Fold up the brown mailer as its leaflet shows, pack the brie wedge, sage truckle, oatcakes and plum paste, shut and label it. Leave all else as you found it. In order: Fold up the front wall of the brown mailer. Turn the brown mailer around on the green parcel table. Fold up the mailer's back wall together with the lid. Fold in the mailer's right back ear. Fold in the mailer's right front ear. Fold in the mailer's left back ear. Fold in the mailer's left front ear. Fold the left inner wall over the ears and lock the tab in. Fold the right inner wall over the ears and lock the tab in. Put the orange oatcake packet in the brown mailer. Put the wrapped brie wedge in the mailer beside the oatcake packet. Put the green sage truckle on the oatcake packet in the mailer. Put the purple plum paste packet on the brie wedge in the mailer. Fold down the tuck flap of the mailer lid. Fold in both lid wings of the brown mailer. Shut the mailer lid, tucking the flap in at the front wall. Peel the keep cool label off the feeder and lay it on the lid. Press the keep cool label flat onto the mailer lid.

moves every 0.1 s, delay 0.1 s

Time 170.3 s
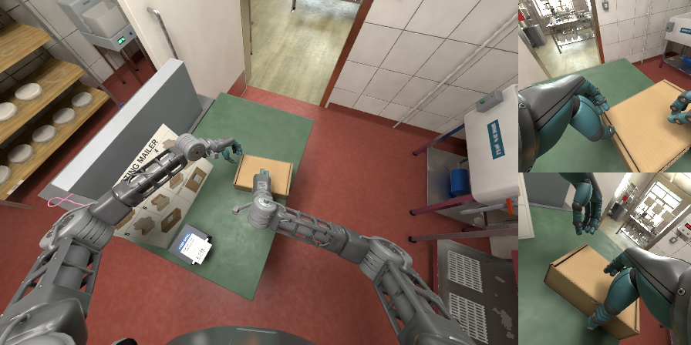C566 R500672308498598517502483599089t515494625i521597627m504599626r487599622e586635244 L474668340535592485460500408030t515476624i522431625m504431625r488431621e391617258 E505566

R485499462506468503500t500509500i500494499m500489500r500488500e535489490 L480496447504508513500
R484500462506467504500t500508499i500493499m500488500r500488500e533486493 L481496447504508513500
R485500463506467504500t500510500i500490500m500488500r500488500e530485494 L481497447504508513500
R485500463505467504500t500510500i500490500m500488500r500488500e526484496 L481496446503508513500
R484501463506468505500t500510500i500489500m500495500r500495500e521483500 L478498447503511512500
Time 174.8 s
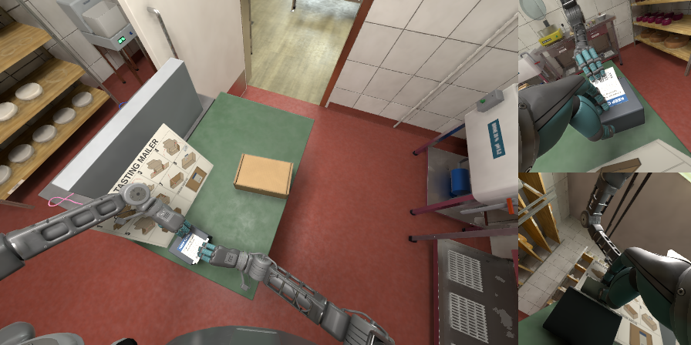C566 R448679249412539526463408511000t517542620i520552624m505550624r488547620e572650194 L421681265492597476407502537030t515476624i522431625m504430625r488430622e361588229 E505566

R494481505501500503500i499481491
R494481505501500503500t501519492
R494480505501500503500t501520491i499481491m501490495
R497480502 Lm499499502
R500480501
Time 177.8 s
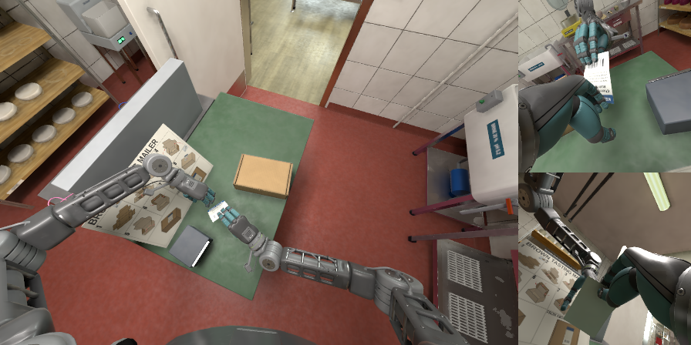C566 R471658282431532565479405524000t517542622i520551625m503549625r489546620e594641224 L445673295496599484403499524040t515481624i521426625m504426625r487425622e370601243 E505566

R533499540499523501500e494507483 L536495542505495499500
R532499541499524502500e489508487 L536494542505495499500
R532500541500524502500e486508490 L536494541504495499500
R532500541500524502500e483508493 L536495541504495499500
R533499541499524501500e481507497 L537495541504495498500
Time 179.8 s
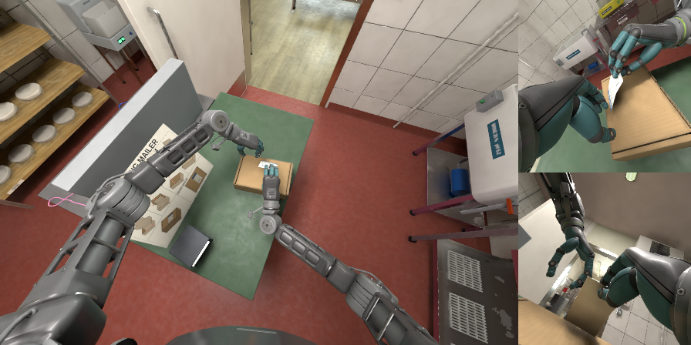C566 R512665328501534594500406534000t517541622i521551625m504549625r489546620e578647220 L492668344502600500400502503040t515481624i521426625m504426625r487425622e414611277 E505566

R496513490t499520491m500490494 L518507493
R497515490 L519507494
R499515491 L521507494
R499515492 L520507494e510501502
R498515493 L515506494
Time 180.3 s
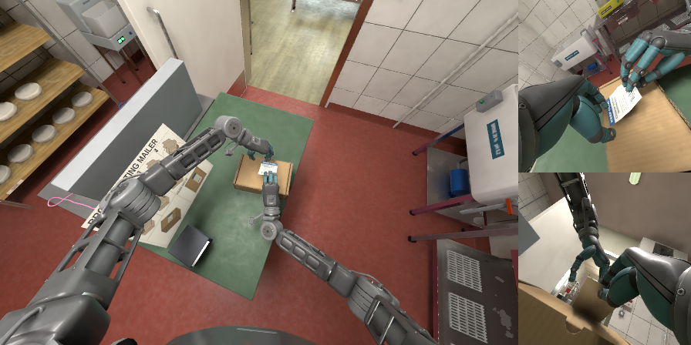C566 R511672323500534594499406534000t516541622i521551625m503549625r489546620e579648218 L502671341502600500400502503040t515481624i521426625m504426625r487425622e420613278 E505566

R498513494 L511503497
R499509496 L506502498
hold
hold
hold
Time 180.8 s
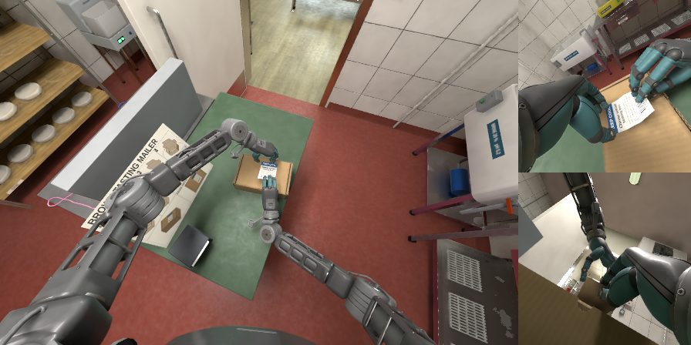C566 R510677321500534594499406534000t516541622i521551625m503549625r489546620e578648217 L506673340502600500400502503040t515481624i521426625m504426625r487425622e423613278 E505566

L500500500
L501501500
L507504499
L513509498
L515512498
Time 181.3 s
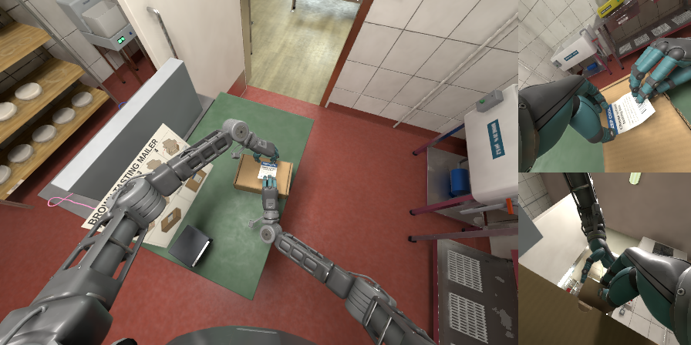C566 R510676321500534594499406534000t516541622i521551625m503549625r489546620e578648217 L508674340502600500400502503040t515481624i521426625m504426625r487425622e424613278 E505566

L513515498
L508517499
L504518500
L502515501
R500499500t499515494i498484492m501493496 L501511500
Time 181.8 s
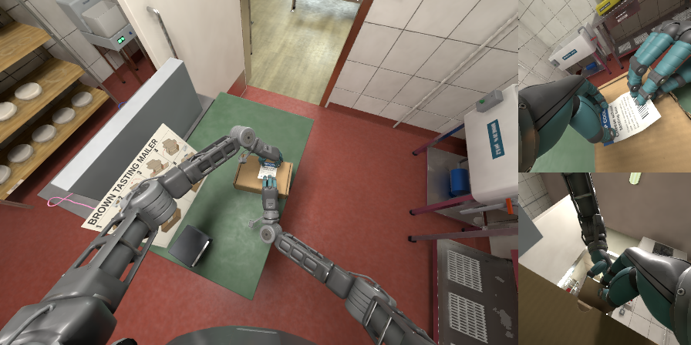C566 R510676321500534594499406534000t516541622i521551625m503549625r489546620e578648217 L513682339502600500400502503040t515481624i521426625m504426625r487425622e430616278 E505566

R500496500t500505498i499495498m501497499 L499509499
R500493498t500499500i499501500m500501500r500501500
R498494491t500497500i499503500m500503500r500504500 Lt498498500
R496496482t500496500i500506500m499506500r500506500 Lt497498501
R493498469t499492500i500513501m500515501r500515501e505501486 Lt496497501
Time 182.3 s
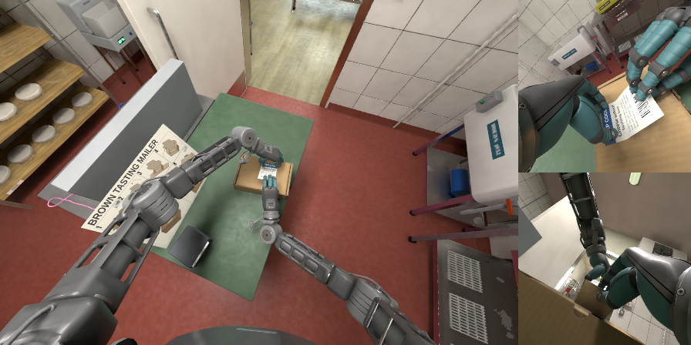C566 R510674320501534594499406534004t516533624i521552625m503551625r489548620e579648216 L513682339501600500400501503041t518482624i521426625m504426625r487425622e431616277 E505566

R492499460t499494499i500511500m500512500r500511501e506501481
R491501455499501500500t498495499m501508500r499510501e504502477 Lt494501501
R490504457498502500500t499498499i500502500r499506501 Lt494504501
R490515472493506501500 Lt495504500
R491527489487510503500 Lt496505500
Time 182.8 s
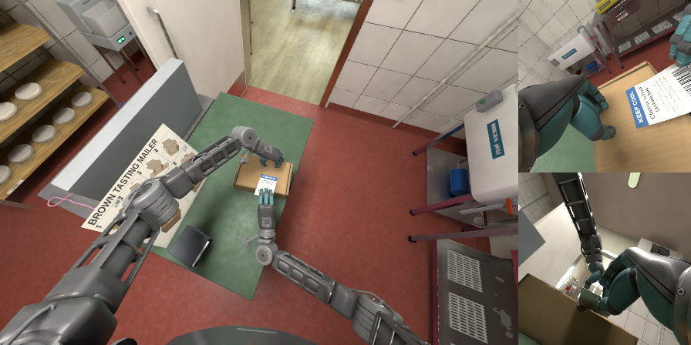C566 R506675301503536593499407536026t515524623i521564625m504564625r488564621e580649207 L513682339501600500400501503036t516477625i521426625m504426625r487425622e431616278 E505566

R492534501484513503500t500500501 Lt496505500
R494534506484512503500 Lt495505500
R496523511489508502500t503500501 Lt495506501
R500511515494504501500e489500510
R503502512t501506499i500497499m500498499r500494500 Lt495507501
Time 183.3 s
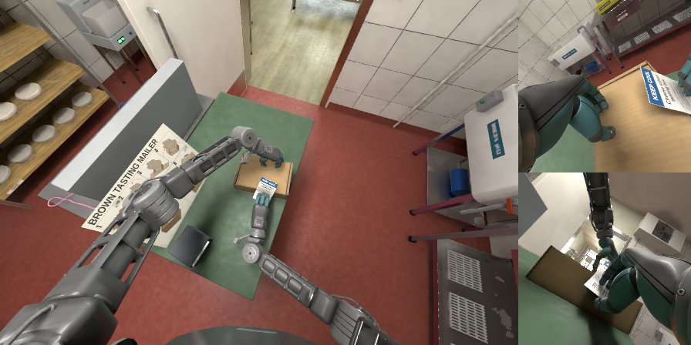C566 R504690303516556581511417555026t515524624i521564625m504564625r488565622e565651202 L513682339501600500400501503037t515477624i521426625m504426625r487425622e432616278 E505566

Rt501513497i500493498m500496499 Lt495508501
Rt502519495i500490497m500496499
R499500501i500492498 Lt496508501
Rt502507499i500495499m500501500 L496507500t496509501
R499499503501500500500t502500501i500498500 L496498499t497509500
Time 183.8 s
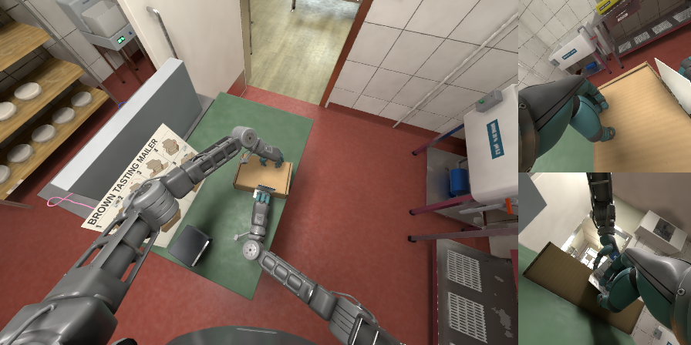C566 R505691304516557580512418556014t513532622i521562625m504559624r488559622e565651204 L514682339501600500400501503038t514479624i521426625m504426625r487425622e431616278 E505566

R499499503502500500500 L494487499t497509500
R499499503503500499500t502502500i500498499 L489479501t499505500
Rt502507499i500495499m500498500r500498500 L484478504t503497500
R500499502502500499500t502508498i500495499m500497500 L479483505t503494500
R500499501503500500500t501508498i499496499r500498500 L477487505e481492501
